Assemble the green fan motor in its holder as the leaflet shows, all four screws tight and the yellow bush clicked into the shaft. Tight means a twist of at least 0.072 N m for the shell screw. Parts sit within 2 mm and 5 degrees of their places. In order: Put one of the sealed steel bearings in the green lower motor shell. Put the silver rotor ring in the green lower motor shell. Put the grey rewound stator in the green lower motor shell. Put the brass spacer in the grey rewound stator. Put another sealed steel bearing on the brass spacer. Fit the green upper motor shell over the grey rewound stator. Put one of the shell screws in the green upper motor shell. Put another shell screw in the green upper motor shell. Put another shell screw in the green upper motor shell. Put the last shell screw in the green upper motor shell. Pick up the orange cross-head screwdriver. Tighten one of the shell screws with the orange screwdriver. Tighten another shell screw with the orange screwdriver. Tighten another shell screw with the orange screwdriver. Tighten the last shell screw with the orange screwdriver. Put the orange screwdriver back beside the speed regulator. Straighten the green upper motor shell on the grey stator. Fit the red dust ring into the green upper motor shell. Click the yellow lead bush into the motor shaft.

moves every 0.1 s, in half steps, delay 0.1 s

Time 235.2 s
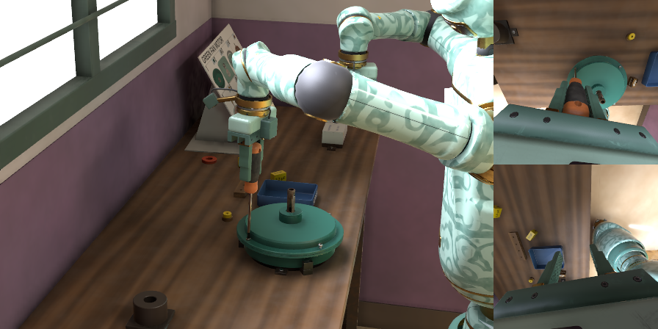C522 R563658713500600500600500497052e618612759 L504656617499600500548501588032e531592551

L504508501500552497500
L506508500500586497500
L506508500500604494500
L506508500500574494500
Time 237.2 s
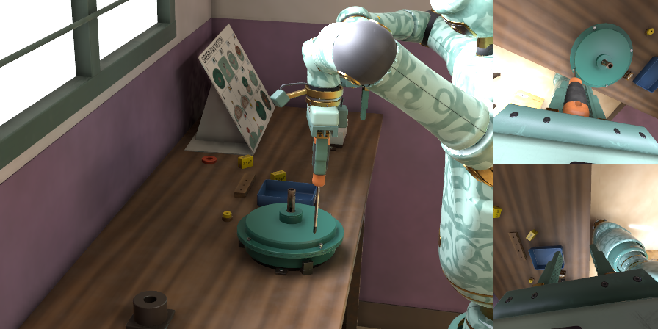C522 R563658713500600500600500497052e618612759 L538648610500600500491500600032e544573540

hold
hold
hold
hold
hold
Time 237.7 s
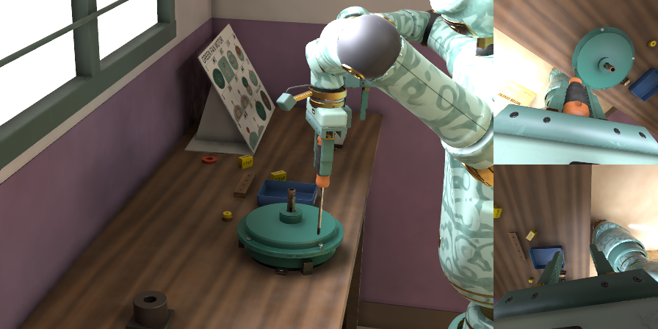C522 R563658713500600500600500497052e618612759 L538648609500600500482500598032e545572541

L507512498500484500500
L510524498501470501500
L507524498501464501500
L504516498500466500500
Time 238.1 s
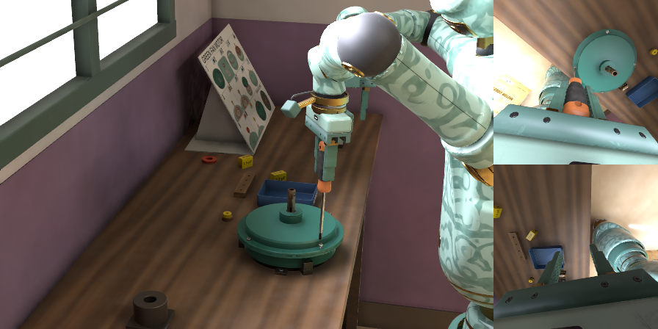C522 R563658713500600500600500497052e618612759 L540652609500600500469500595032e545571541

L501512499500478500500e495506503
L500508500e489516498
L500508500e490514496
L501508499499506501500e494508500
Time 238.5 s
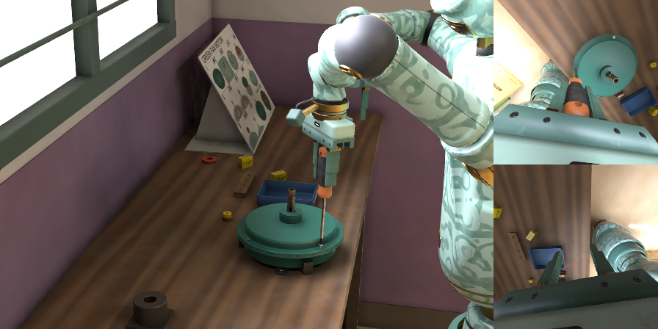C522 R563658713500600500600500497052e618612759 L540654609500600500456500590032e544572542

L501508499499540501500
L501508501499580499500
L501508501499608499500
L504508501499620499500
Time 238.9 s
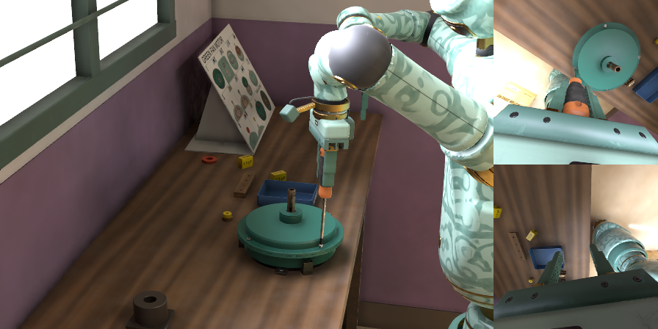C522 R563658713500600500600500497052e618613759 L540654609500600500493500600032e542576541

L504508501499624499500
L504506501500624497500
L506506500500626497500
L507506498500624497500
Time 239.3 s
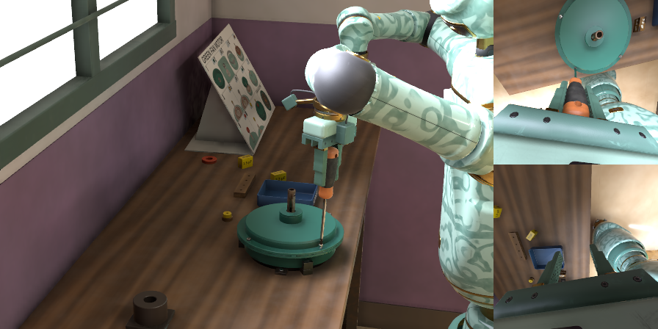C522 R563658713500600500600500497052e618613759 L541654609499600499573501568032e537585539

L507506498498624496500
L506506500498624496500
L505506497498626496500
L505506497500624494500
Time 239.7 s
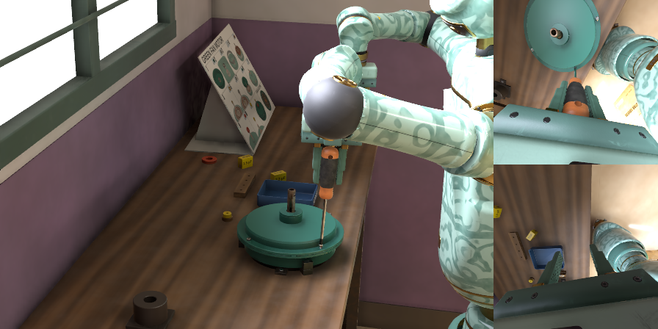C522 R563658713500600500600500497052e618613759 L541654609498600499599502485032e533594538

L504506496497624495500
L504506496497624495500
L503506497497626495500
L503506497497622495500
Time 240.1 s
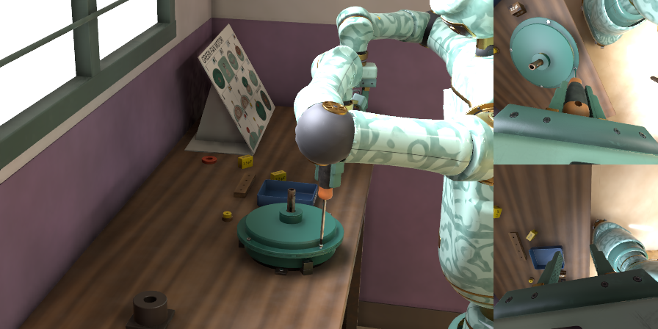C522 R563658713500600500600500497052e618613759 L541654608499600500549501413032e531604537

L503506497497624497500
L503506497497624497500
L500506497497626497500e494560510
L499506499497624497500e496550510
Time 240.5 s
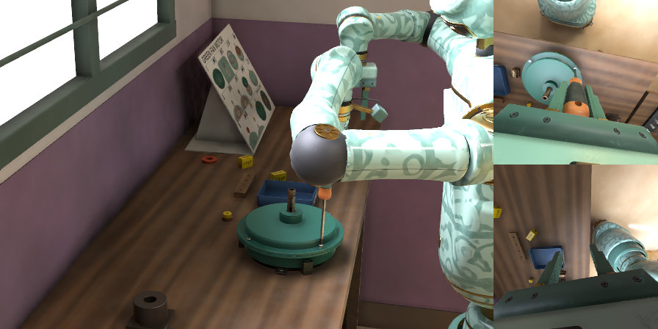C522 R563658713500600500600500497052e618613759 L541654608499600500463499407032e529613538

L497506500497624497500e498530506
L499506501497616497500e499516504
L499506501499574499500
L501506501500528497500
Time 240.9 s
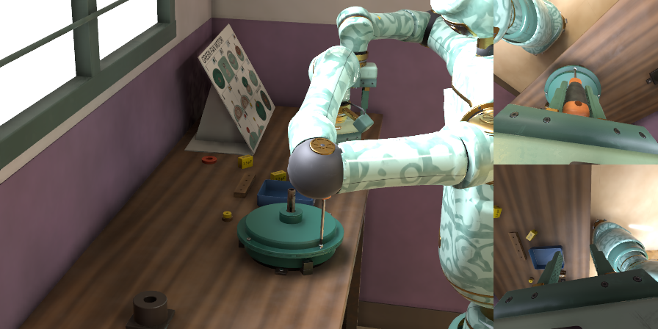C522 R563658713500600500600500497052e618612759 L540654608499600499406499466032e528619540

L501506501501506499500
hold
hold
L503506500501492499500
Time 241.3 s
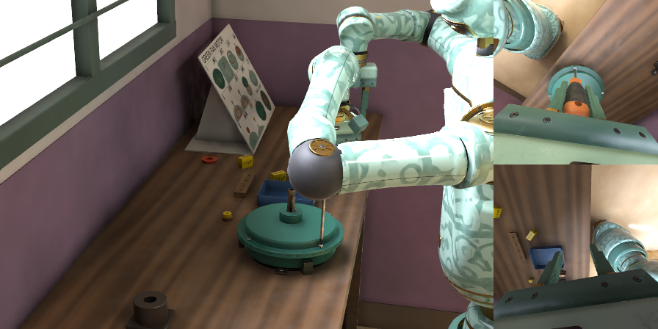C522 R563658713500600500600500497052e618612759 L540654608499600499404499471032e528620540

L503498500501450499500
L504492498503406500500
L505490497503382500500
L507492495503378500500
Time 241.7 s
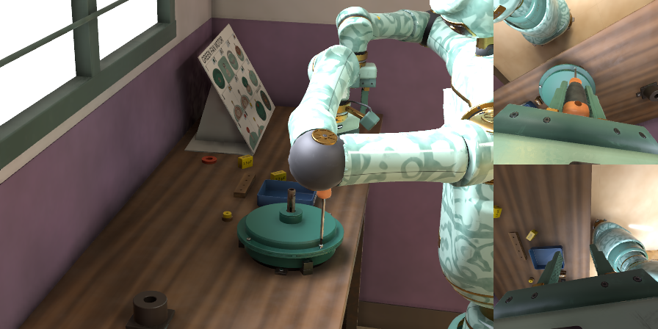C522 R563658713500600500600500497052e618612759 L540654608500600500427500431032e529615539

L506496500501376501500
L504498501501378501500
L504498501501380501500
L504498501503378500500
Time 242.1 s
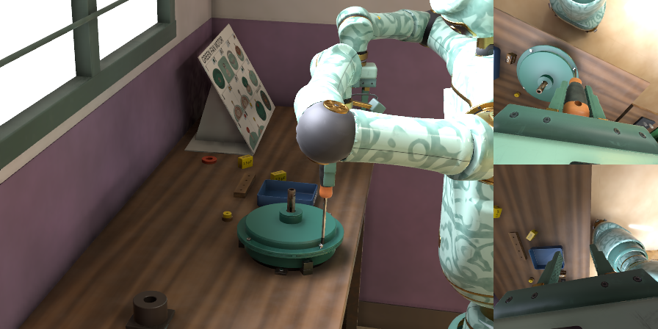C522 R563658713500600500600500497052e618612759 L541653608500600500509500400032e531603537

L503498503503378500500
L502498504501376501500e513456503
L502498504501378501500
L502498504501378501500
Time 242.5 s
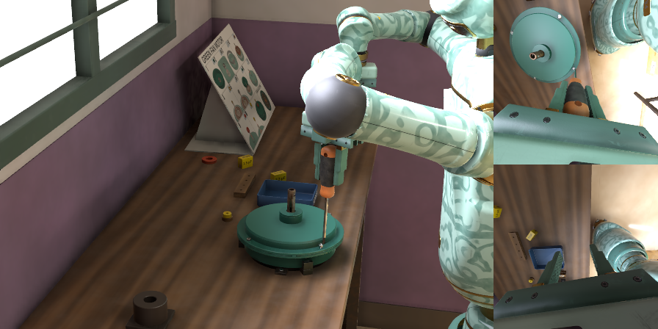C522 R563658713500600500600500497052e618613759 L542654609500600500583500445032e534594537

L500496503501378501500
L499498501503376500500
L497498503504376501500
L496498502503378503500
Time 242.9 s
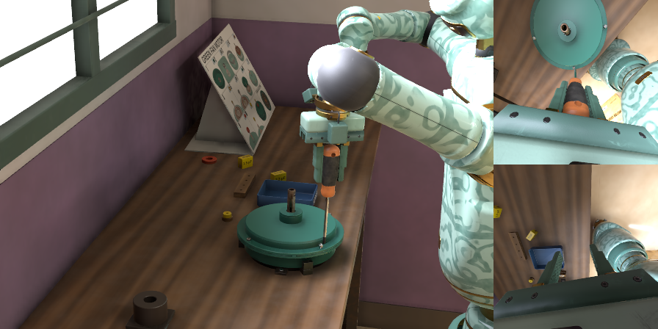C522 R563658713500600500600500497052e618613759 L542653609501600500595499531032e538584539

L496498502501378501500
L497498500501378501500
L496500499501378501500e519466512
L496502496501380501500e509484505
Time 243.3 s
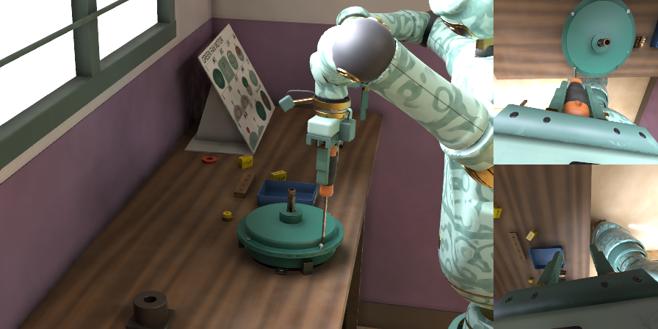C522 R563658713500600500600500497052e618613759 L540653610500600500535500594032e543574542

L497506497504392501500e503496503
L497510497503410503500e497504500
L500508500501442501500e496506499
hold
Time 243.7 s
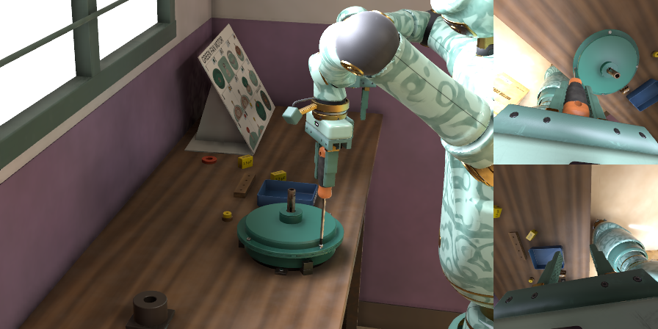C522 R563658713500600500600500497052e618612759 L540654609500600500464500593032e545571543

L501506501501530499500
L503506503501578499500
L506506502500608497500
L506506502500622497500
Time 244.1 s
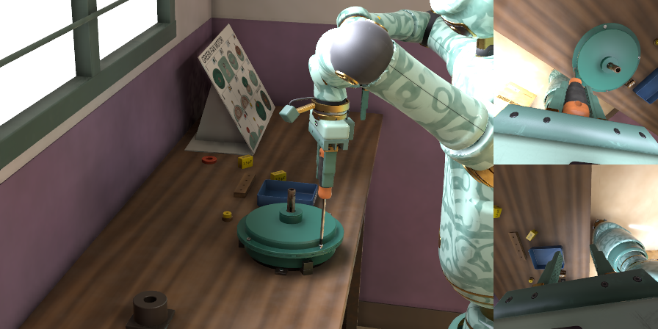C522 R563658713500600500600500497052e618613759 L540655609499600499493501600032e543574542

L509506502500626497500
L509506502500626497500
L508506500500626494500
L507506498498624493500
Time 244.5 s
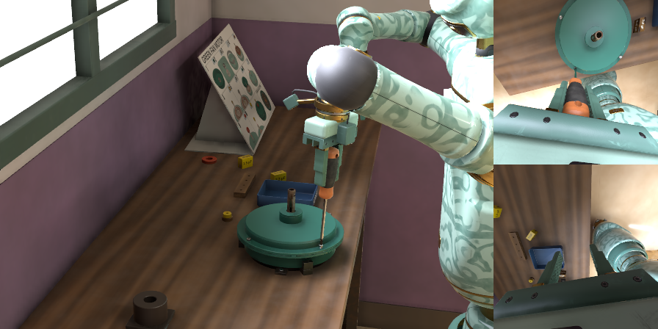C522 R563658713500600500600500497052e618613759 L541655610498600499573502568032e537584540

L508506497498626493500
L508506497498626493500
L508506497498626493500
L507506495497624495500
